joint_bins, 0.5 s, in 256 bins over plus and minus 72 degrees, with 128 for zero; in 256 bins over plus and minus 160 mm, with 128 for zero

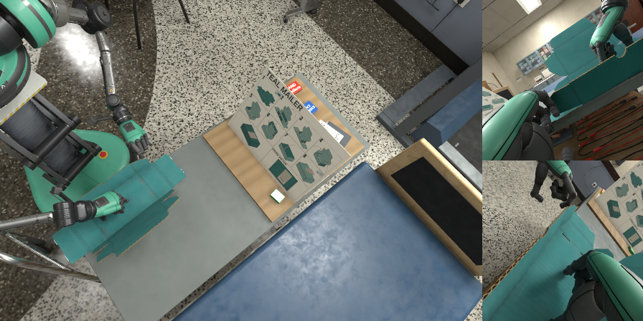R joints 56 41 -66 93 75 -51 -39, 511 -77 16, 14 -4 -99, 22 98 -1, 56, tips 14 -2 125, 13 93 127, 6 44 67, -10 41 60, -21 40 55. L joints -2 51 -36 117 -50 -21 94, 445 130 -1, 52 -31 -80, -77 23 -59, 31, tips 16 -15 107, 16 -79 108, 6 -43 74, -10 -40 66, -22 -39 60. Torso joints 238. Base. Camera 912 -121 1141, -11 37 -92, 84 53 12

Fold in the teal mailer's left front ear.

128 127 128 126 128 129 127 108 128 129 128 128 128 128 128 129 127 128 129 127 128 128 127 148 131 114 124 152 126 117 83 128 128 128 128 128 128 128 128 128 128 128 128 128 128 128 128 128 128 128
